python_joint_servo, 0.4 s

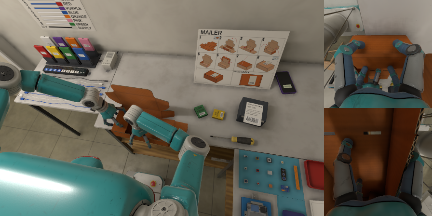R joints 46 17 -61 91 52 -96 -60, 365 -47 777, -7 1 -100, -67 74 6, 126, tips 0 -73 123, 73 0 123, 0 73 123, -72 0 124. L joints 93 37 -116 100 98 -33 -64, 414 91 833, -1 -26 -96, 74 65 -19, 83, tips 0 50 123, 45 0 123, 0 -46 123, -44 0 122. Torso joints 470. Base. Camera 93 -316 1653, 44 20 -87, 20 -97 -13
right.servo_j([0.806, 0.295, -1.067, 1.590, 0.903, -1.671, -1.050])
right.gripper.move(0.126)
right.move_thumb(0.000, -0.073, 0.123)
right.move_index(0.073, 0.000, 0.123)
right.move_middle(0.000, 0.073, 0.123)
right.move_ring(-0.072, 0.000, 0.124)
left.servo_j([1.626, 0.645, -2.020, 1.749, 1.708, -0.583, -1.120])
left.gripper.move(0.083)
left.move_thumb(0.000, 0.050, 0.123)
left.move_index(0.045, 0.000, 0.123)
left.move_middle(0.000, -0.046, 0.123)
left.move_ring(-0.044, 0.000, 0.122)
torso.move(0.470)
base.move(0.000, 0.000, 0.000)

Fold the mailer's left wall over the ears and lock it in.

right.servo_j([0.794, 0.285, -1.063, 1.516, 0.950, -1.652, -1.108])
right.gripper.move(0.119)
right.move_thumb(0.000, -0.060, 0.127)
right.move_index(0.072, 0.000, 0.123)
right.move_ring(-0.058, 0.000, 0.128)
left.servo_j([1.657, 0.485, -2.058, 1.625, 1.708, -0.737, -1.039])
left.gripper.move(0.081)
left.move_thumb(0.000, 0.047, 0.123)
left.move_index(0.050, 0.000, 0.124)
left.move_middle(0.000, -0.050, 0.124)
left.move_ring(-0.050, 0.000, 0.124)
torso.move(0.469)
